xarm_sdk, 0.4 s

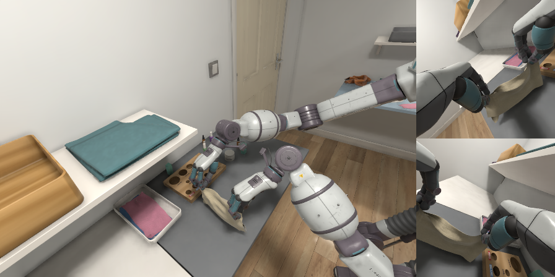R 852 86 138, 13 26 -96, 58 76 28, 0, tips 22 52 151, 30 68 154, 6 70 153. L 690 178 138, 21 15 -97, -69 -68 -25, 0, tips 22 -52 150, 29 -71 153, 6 -72 152. Base. Camera 628 605 755, 27 -78 -57, -96 -27 -9
right.set_servo_cartesian([852.4, 86.3, 138.0, 163.5, -3.0, 143.8])
right.set_gripper_position(0)
right.move_thumb(21.8, 51.7, 150.6)
right.move_index(29.8, 68.2, 153.6)
right.move_middle(5.5, 70.1, 152.7)
left.set_servo_cartesian([689.6, 178.1, 138.5, -165.3, -2.5, -46.0])
left.set_gripper_position(0)
left.move_thumb(22.2, -52.4, 149.9)
left.move_index(29.2, -71.4, 152.8)
left.move_middle(5.8, -72.4, 152.2)
base.move(0.0, 0.0, 0.0)

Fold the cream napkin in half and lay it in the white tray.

right.set_servo_cartesian([872.8, 119.9, 160.8, 155.8, -1.9, 140.9])
right.move_thumb(23.1, 60.3, 147.5)
right.move_index(29.8, 59.9, 150.5)
right.move_middle(5.6, 70.4, 151.9)
left.set_servo_cartesian([706.2, 207.0, 160.4, -157.4, -1.3, -45.7])
left.move_thumb(22.5, -57.8, 147.9)
left.move_index(29.1, -66.0, 150.8)
left.move_middle(5.8, -72.5, 151.9)
base.move(0.1, 0.0, 0.0)
